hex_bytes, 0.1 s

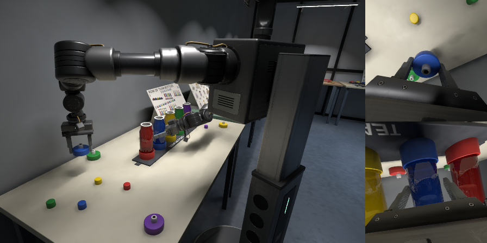R -114 444 1012, -90 42 7, -8 0 -100, 84. L -410 421 760, -1 100 0, -94 -1 -35, 63. Base. Camera 537, 2 34 94, 100 -4 0

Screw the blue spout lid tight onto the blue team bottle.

8008008008008008003D07956D875E7FB8047F2978800800800
